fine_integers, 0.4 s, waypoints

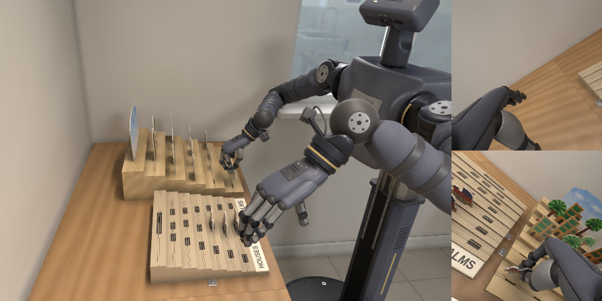R 411 -262 916, 0 0 -100, 99 -16 0, 0, tips 13 39 124, 23 49 125, 7 54 125, -10 40 59, -21 40 54. L 556 352 1164, 0 0 -100, -100 0 0, 96, tips 15 12 123, 21 -106 124, 4 -106 125, -13 -107 122, -28 -104 102. Base. Camera 807 781 1549, -30 -84 -45, -95 31 6
41058,-26185,91627,23911,20337,54,0,1296,3873,12435,2331,4877,12510,652,5409,12492,-962,3995,5905,-2126,4009,5384,55575,35184,116382,-22214,22215,4,9600,1511,1200,12309,2106,-10566,12423,400,-10620,12530,-1251,-10689,12154,-2811,-10439,10221,0,0,0

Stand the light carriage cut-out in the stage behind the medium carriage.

46629,-19256,94931,23757,20299,286,0,1800,5870,11736,2174,4403,12320,568,4681,12171,-964,4096,5745,-2124,4106,5213,55659,35238,116318,-22219,22222,6,9600,1511,1200,12309,2106,-10567,12423,400,-10620,12530,-1251,-10689,12155,-2811,-10439,10221,8,-1,-4
